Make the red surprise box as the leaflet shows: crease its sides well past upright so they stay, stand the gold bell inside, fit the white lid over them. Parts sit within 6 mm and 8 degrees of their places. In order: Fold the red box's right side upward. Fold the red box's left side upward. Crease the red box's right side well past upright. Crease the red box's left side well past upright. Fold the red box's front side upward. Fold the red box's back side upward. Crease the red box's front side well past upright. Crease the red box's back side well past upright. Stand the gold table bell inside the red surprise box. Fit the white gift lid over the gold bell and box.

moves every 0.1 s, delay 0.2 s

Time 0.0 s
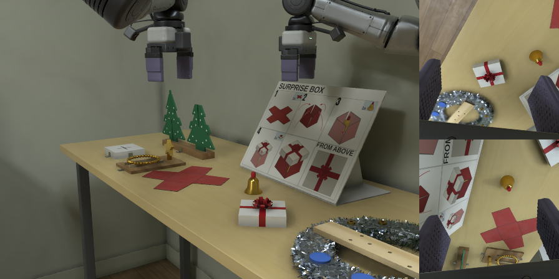C511 R558516519500600500443500418094e627493482 L482514501500600500557500582094e468473421

hold
B502499502
B508496506
B516493512
B525489519
B533485526
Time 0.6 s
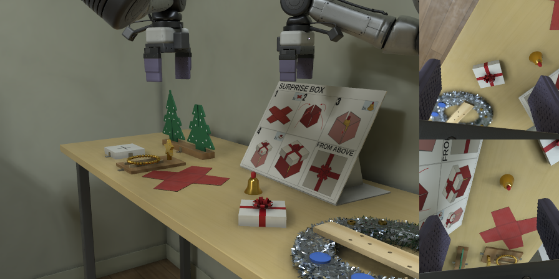C511 R555516522500600500444500417094e624493485 L479514503500600500555500583094e466473422

B540481531
B546477535
B551472540
B556468544
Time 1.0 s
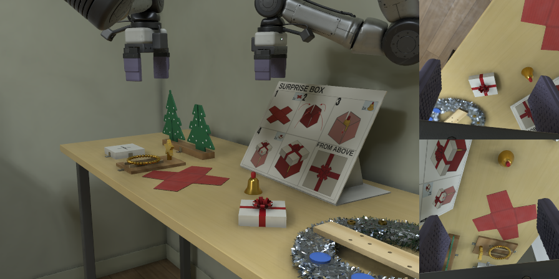C511 R538516536500600500452500413094e610493505 L463514510500600500548500588094e457473429

B558465546
B559461548
B559458549
B558457549
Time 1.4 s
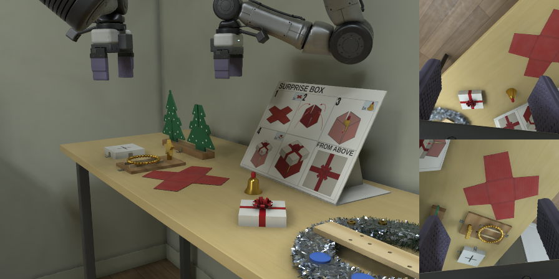C511 R511516557500600500464500407094e586493536 L440514522500600500536500593094e445473440

B555456548
B551455547
B546455545
B542457542
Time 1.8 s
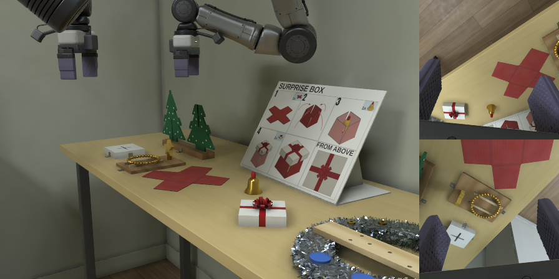C511 R482516578500600500477500403094e560493568 L418514533500600500523500597094e434473453

B537461538
B531465532
B524470527
B518476521
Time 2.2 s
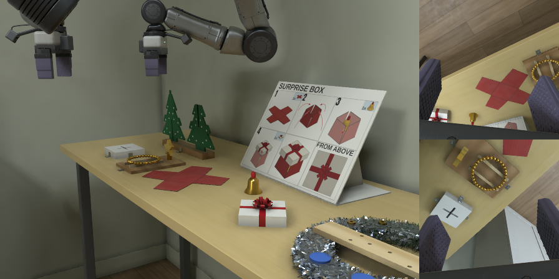C511 R461516592500600500488500401094e539493591 L401514541500600500511500599094e427473463

B513483516
B508490509
hold
hold
